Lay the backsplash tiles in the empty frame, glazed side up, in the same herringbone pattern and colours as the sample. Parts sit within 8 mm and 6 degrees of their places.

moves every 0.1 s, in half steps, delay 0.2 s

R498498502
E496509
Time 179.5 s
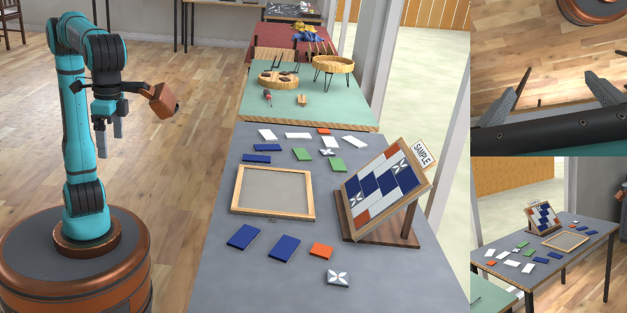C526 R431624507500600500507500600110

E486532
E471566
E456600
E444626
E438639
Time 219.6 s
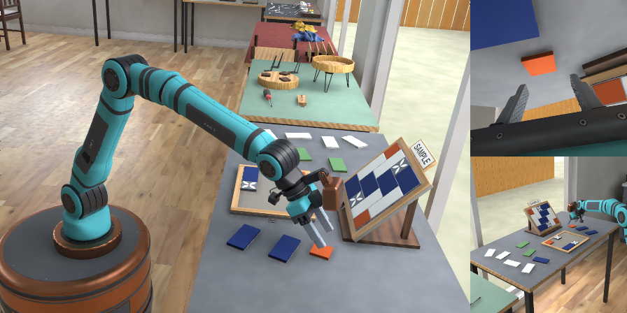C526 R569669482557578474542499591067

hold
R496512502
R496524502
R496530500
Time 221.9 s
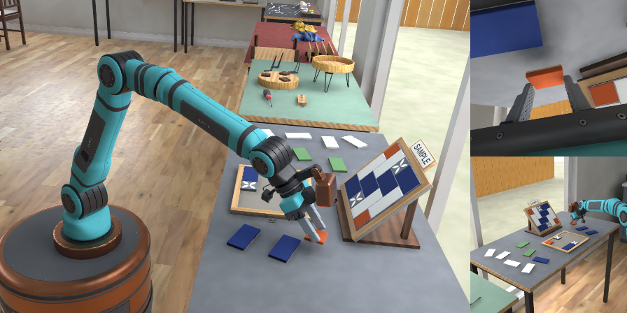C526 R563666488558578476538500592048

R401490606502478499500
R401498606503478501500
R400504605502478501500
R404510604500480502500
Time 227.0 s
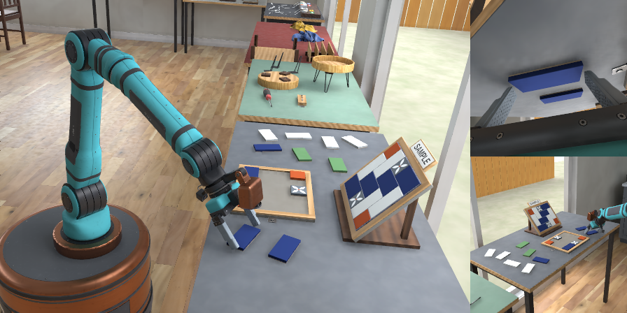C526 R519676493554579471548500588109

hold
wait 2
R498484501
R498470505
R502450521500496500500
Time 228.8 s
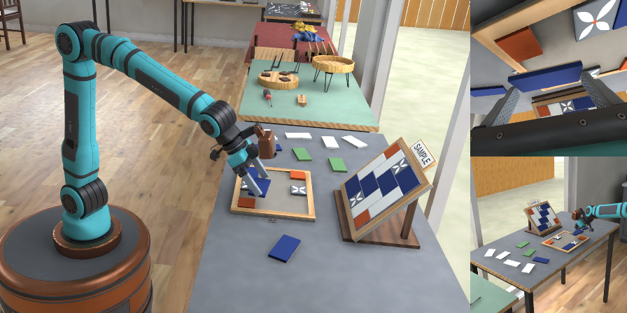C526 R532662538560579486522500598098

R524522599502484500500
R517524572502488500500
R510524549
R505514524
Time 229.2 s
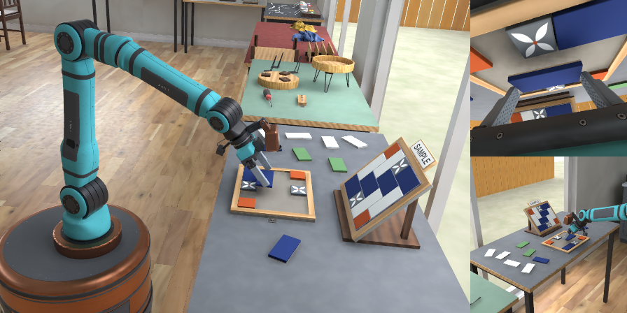C526 R537666558560579493512500599098

hold
R498500502
hold
hold
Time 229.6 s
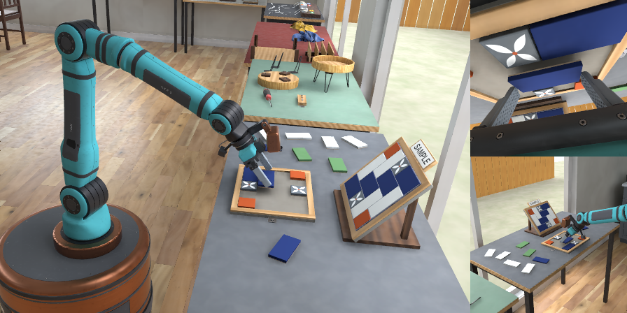C526 R538669562561579494510500600098

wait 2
R498504502
R498510502
R498516502
R498516502
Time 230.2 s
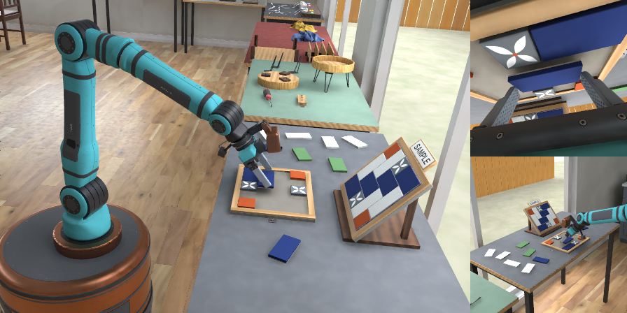C526 R538670562561579494510500600098

R498514502
R498510500500500500510
R498504500500498500506
hold
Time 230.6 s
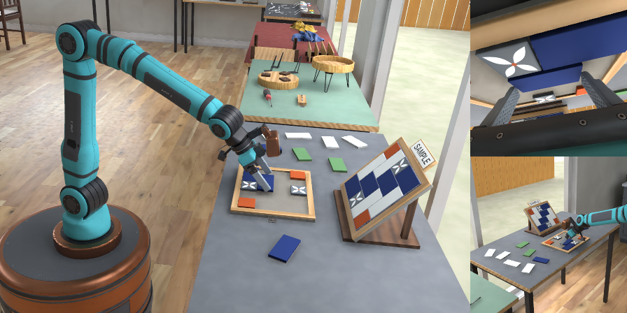C526 R538673562561579494510500600108

hold
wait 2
R498484502
R499470508
R501456530500498500500
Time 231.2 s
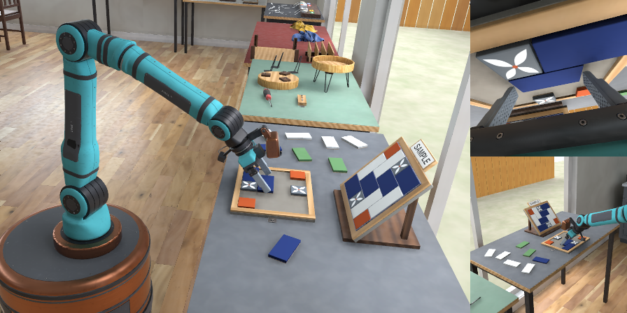C526 R538673562561579495509500600104

R503450558498496500500
R506456590500492500500
R507464614500490500462
R509476626500488500500
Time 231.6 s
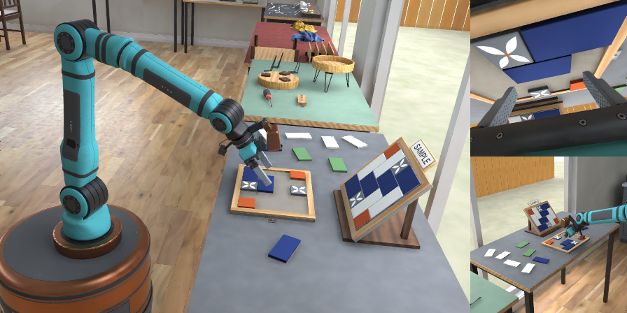C526 R538668566561579495508500600104

R509482630500488500500
R509492630500486500500
R510496630502486502500
R510500632502486502500
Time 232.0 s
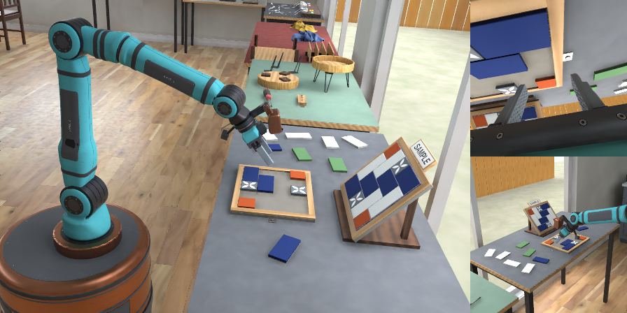C526 R540662589561579499501500600066

R509504632500488500500
R509510630500488500500
R507514627500488500500
R507520617502488500500
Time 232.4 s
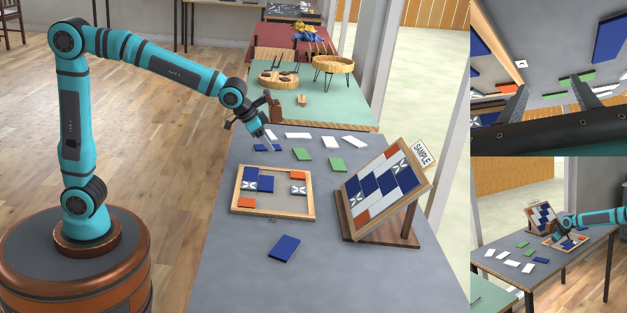C526 R542663609560580503494500600066

R507524601502490500500
R504526575
R504522549
R501514524
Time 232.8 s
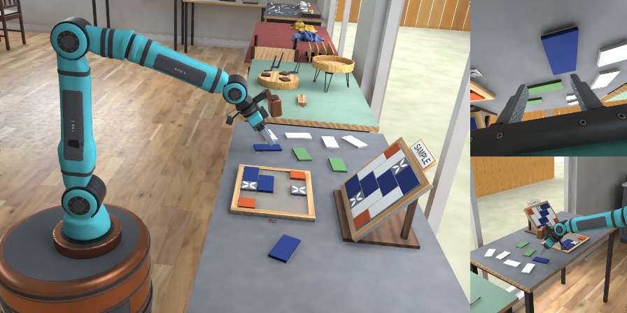C526 R543667632559580507487501599066

R499506510
hold
hold
hold
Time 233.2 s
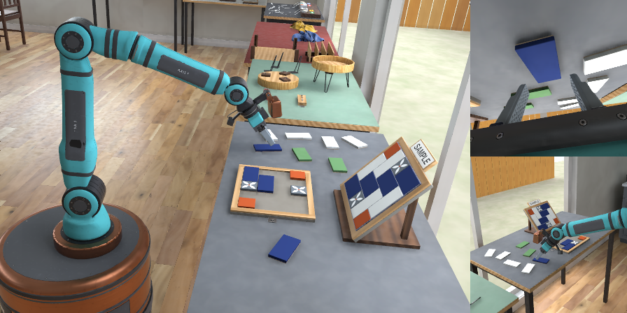C526 R544670636559580508486500599066

hold
hold
R499498496
hold
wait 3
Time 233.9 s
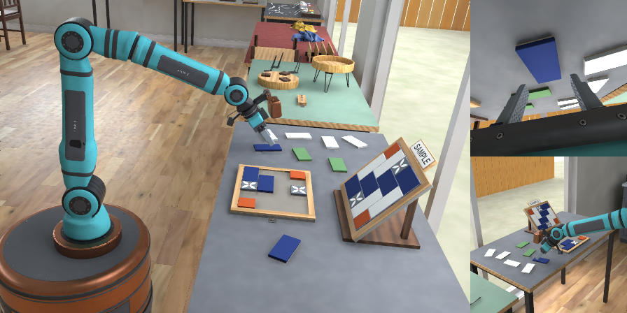C526 R544670636559580508486500599066

R498512498500498500500
R496524497
R496532497
R498524498
R498514500
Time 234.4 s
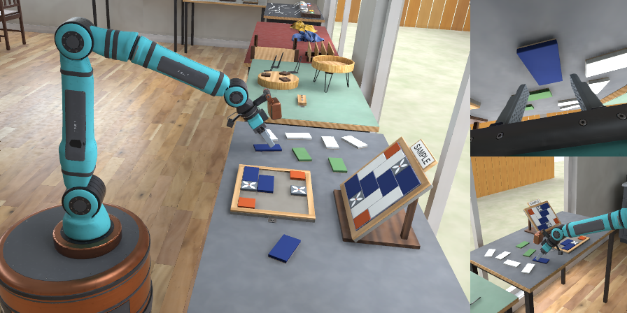C526 R544673636559580509486500599066

hold
hold
R498498500500500500472
hold
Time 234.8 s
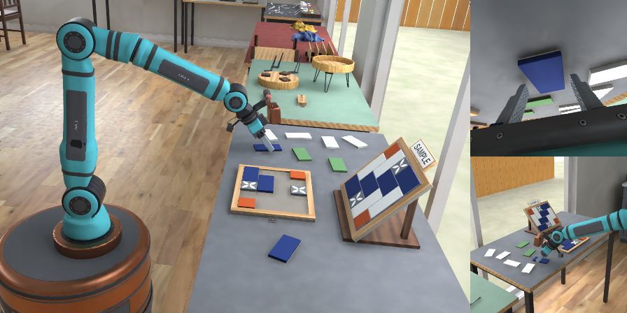C526 R544676636559580509486500599066

hold
hold
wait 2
R498484500
R499468496500502500500
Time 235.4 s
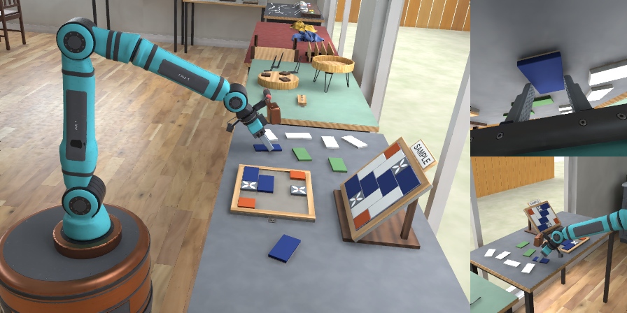C526 R544676636559580509486500599048

R501452478500512500500
R507448454500524500500
R510452433500534500500
R511462419500542500500
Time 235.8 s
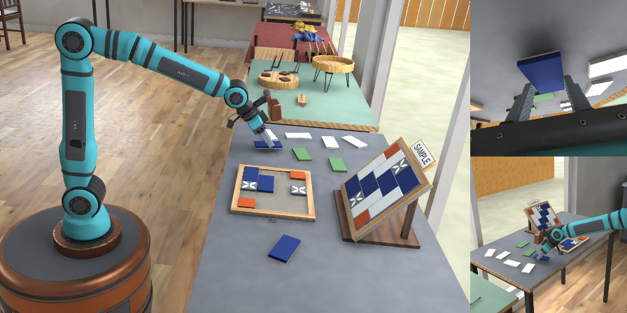C526 R544671634559580507489500599048

R513470412498546498500
R511478410498548498500
R513482410498548500500
R512484408500548500500
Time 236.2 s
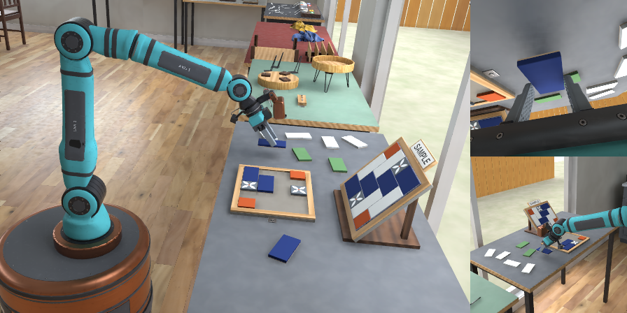C526 R546665620559580492514500599048

R512488408498548500500
R512490408497548499500
R510492409497548499500
R510494408500548500500
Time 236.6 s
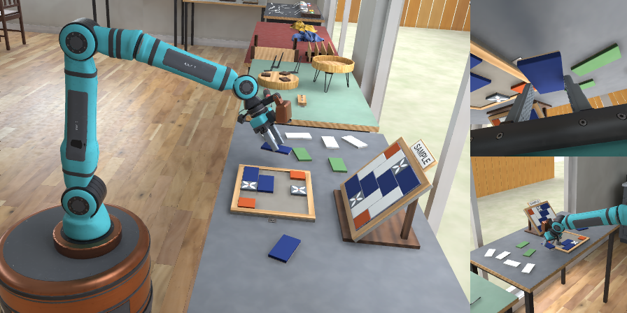C526 R549662604554580476541500591048

R512494410500546500500
R511496410498546501500
R512496409497548500500
R511500408499548501500
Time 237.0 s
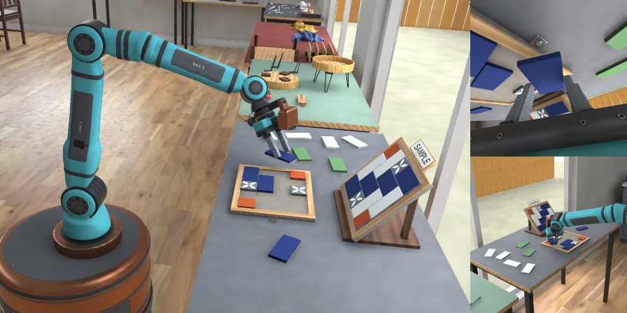C526 R551661586544580460568499574048

R510500408500548500500
R510502408500548500500
R510502409498548499500
R511504408497548501500
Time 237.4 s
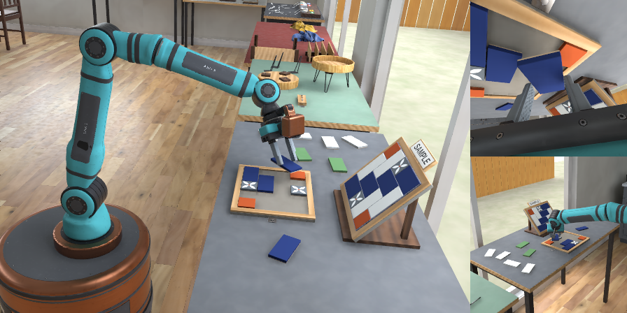C526 R553662572533581451584500555048

R511504407497546501500
R511506407499548502500
R510508406500546500500
R510512406500546500500
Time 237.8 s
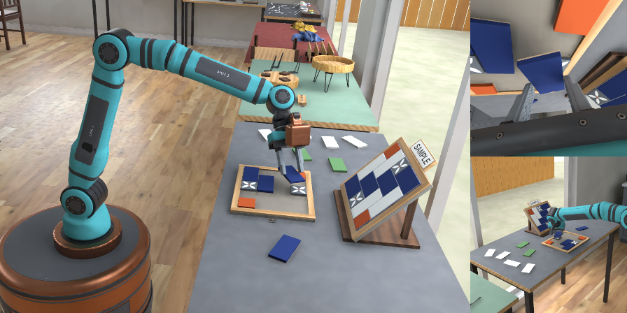C526 R555663556517580443596500529048

R510516410498542500500
R509518419498538500500
R507520438498528500500
R506518456500518500500
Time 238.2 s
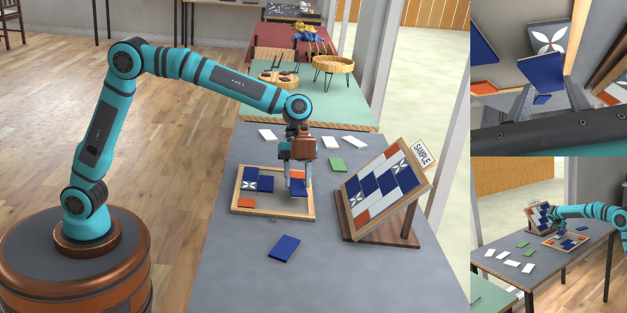C526 R558666538500580441600500499048

R503510478
R499502490500504500500
hold
hold
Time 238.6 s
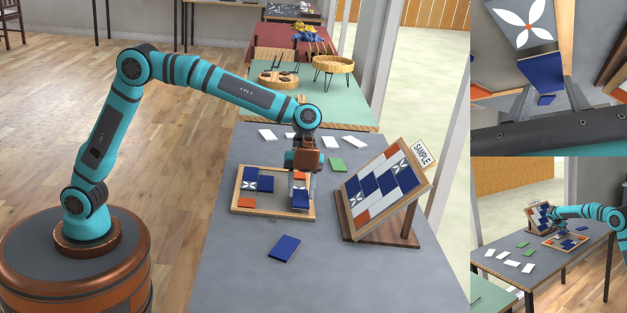C526 R559669532495581441600500491048

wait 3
R498496504
R499496506
hold
hold
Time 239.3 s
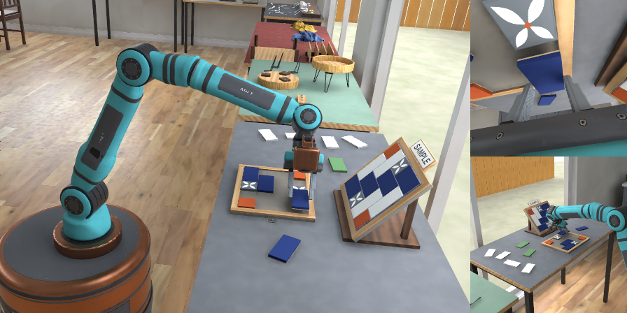C526 R558669532494580441600500491048

hold
R498504502498500500500
R496512502
R498518502
R498518502
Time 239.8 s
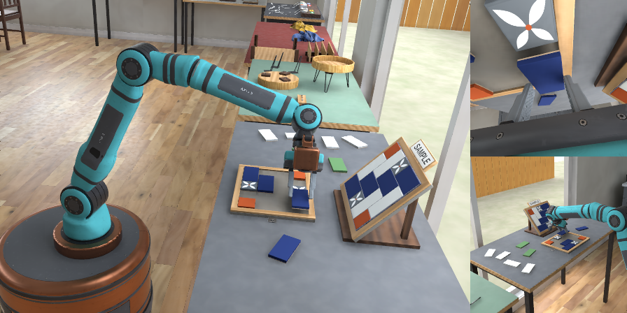C526 R558669533494580441600500491048

R498512502
R498508502500500500510
R498502502500500500506
hold
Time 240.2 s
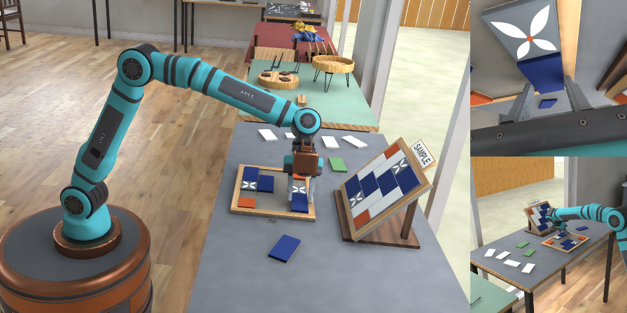C526 R558673533494580440600500491048

hold
hold
R498498500
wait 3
R500484504
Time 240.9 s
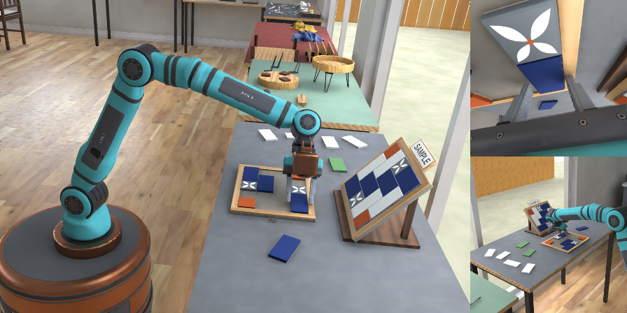C526 R558673533494580440600500491054

R503470510500498500500
R517458535500496500500
R534456561498492500500
R552464590498488500500
R562472608498484500513
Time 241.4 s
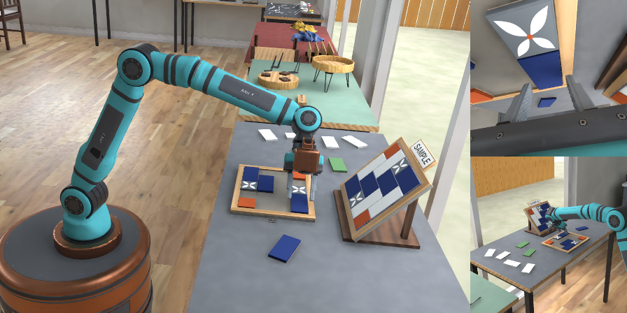C526 R559670534495580440600500492054

R566478617500482498500
R568482620500482498500
R568484622500482498500
R569488622498482500500
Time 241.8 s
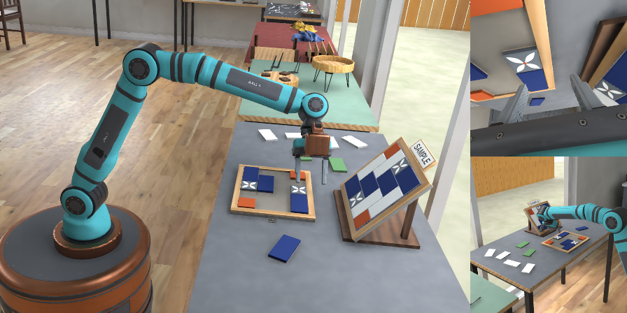C526 R569665551500579439600500500067

R570490622498482500500
R571494622500482500500
R570494620500482500500
R569496620500482500500
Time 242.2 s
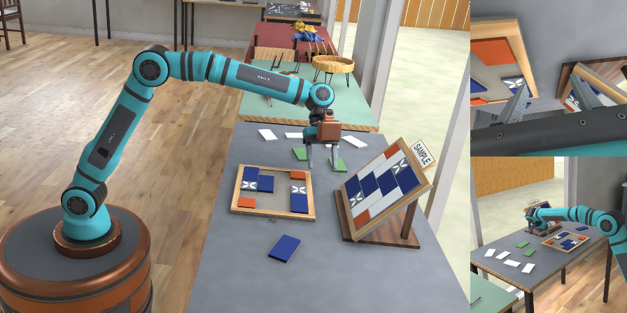C526 R583663575507579439599500512067

R570498619500482500500
R569500621500484498500
R570500620500484498500
R570502620499484498500
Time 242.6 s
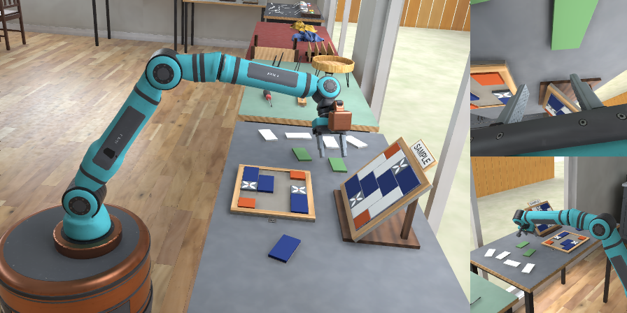C526 R594662593513579440598501521067

R570502618498482499500
R569506620498482499500
R569506619500482500500
R568508620501484498500
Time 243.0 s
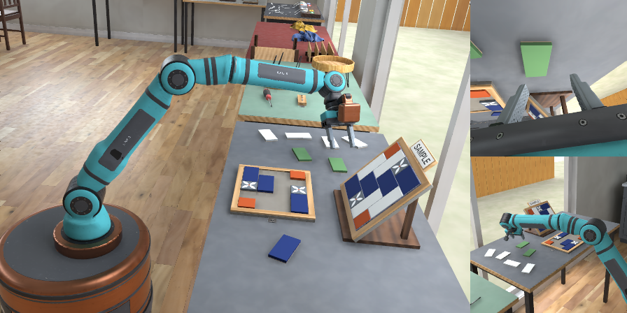C526 R607663615519578441595500531067

R568510618501484498500
R569514617501484498500
R563516606500486500500
R555518594500488500500
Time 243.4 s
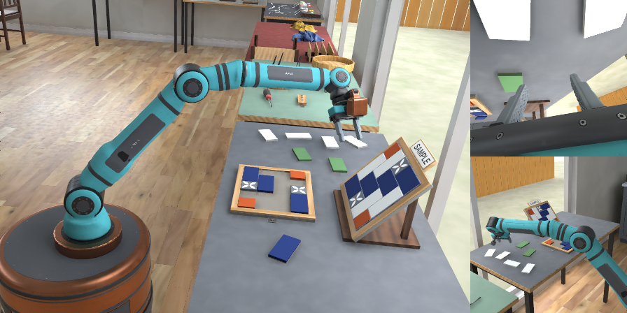C526 R619665636525578443592500540067

R540518569
R527516548499494497500
R511510522
hold
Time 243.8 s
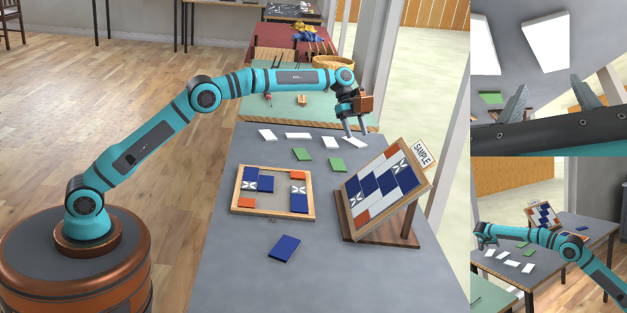C526 R630669654529578444588501547067

hold
hold
hold
hold
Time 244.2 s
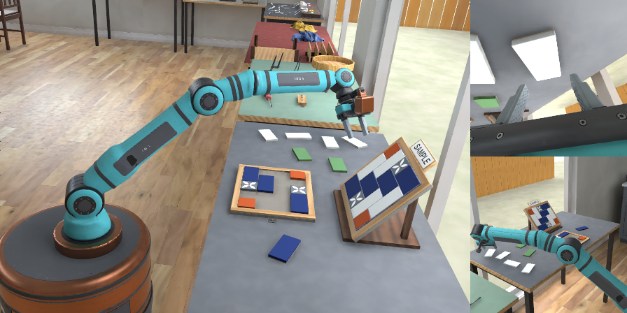C526 R631670656530577444588500548067

R499496497
R498496495
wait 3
R497510496
R497522496
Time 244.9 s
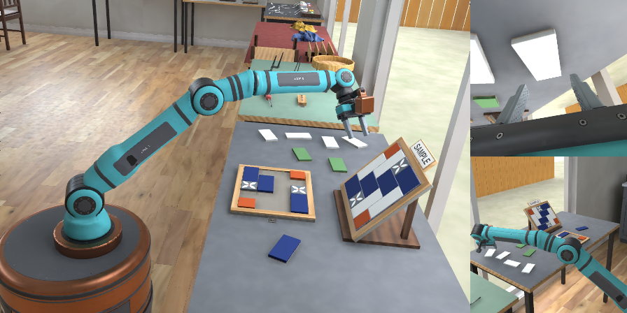C526 R631670656530577444588500548067

R497530496
R496524498
R496514498
hold
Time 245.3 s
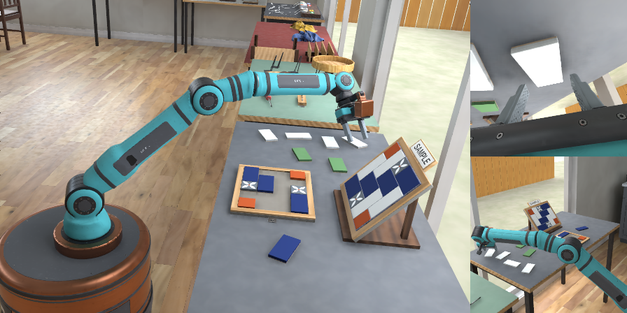C526 R631675656530577444588500548067

hold
R498496499502500501472
hold
hold
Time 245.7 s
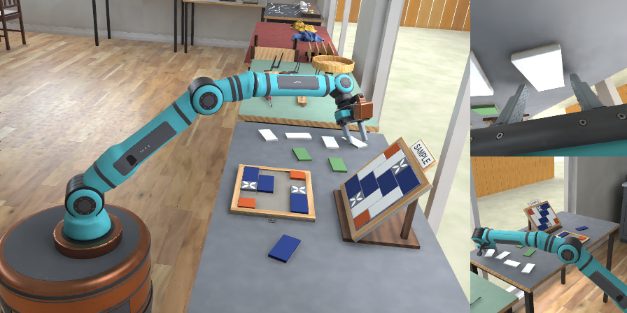C526 R631675656530577444588500548065

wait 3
R497482496
R494468494500498500500
R478450479500492500500
R456444460500486500500
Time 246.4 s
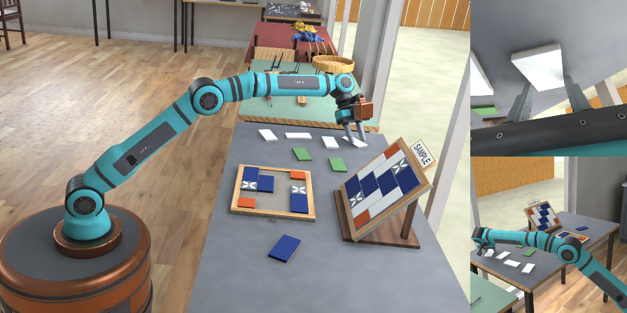C526 R631675656530578445588500548048

R431444436501476498500
R413454420501470498500
R403466414501466498500
R399476410500466500500
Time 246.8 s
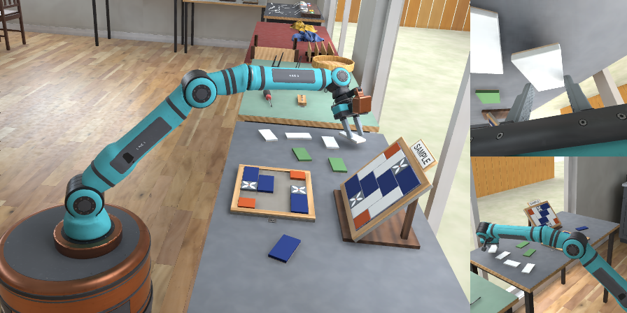C526 R624666648535578448583500556048

R401484410500466500500
R399488409501466501500
R399490408501466501500
R398490409501466501500
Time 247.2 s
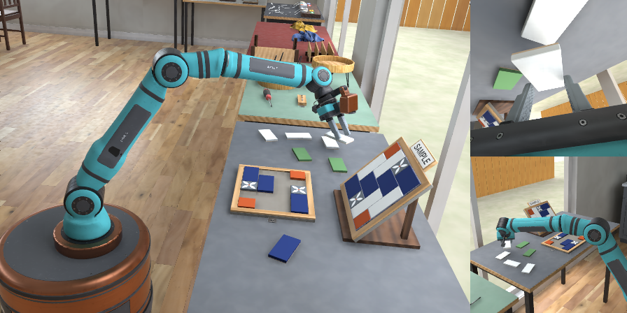C526 R607662633546577456569500572048

R400494409500466500500
R398496408500466500500
R398498409500466500500
R398500409500466500500
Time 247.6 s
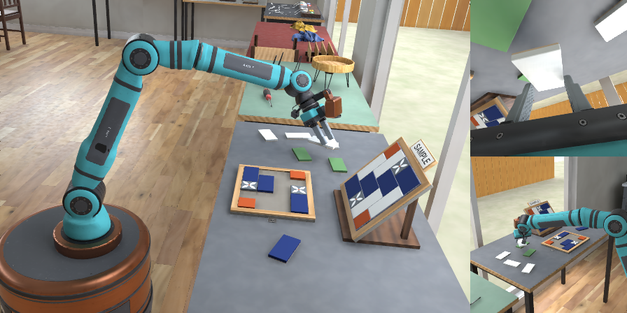C526 R592661619553578466555500584048

R397502409500466500500
R398506410500466500500
R399510410500468500500
R401512410500468500500
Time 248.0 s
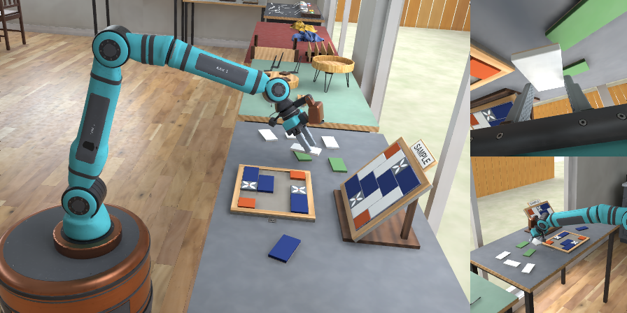C526 R574662603559578477536500593048

R407516417500472500500
R418520428500476502500
R440520448498484502500
R459520465498490502500
